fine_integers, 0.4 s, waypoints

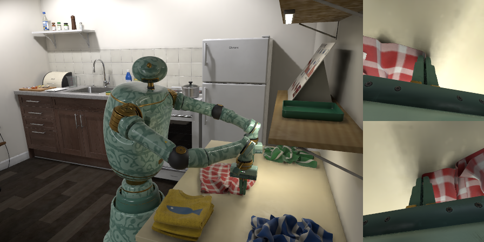R 612 -121 774, 0 1 -100, -100 -1 0, 2. L 611 168 774, 1 1 -100, 98 19 1, 2. Base. Camera 739 -1175 1392, -35 90 -27, 93 36 -2
61168,-12082,77360,-22269,22137,105,221,61057,16848,77362,19931,24249,199,229,0,0,0

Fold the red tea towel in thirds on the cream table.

60389,-12297,80281,-22156,22023,-199,226,60680,16597,79781,21069,23059,340,10,1,-1,-1
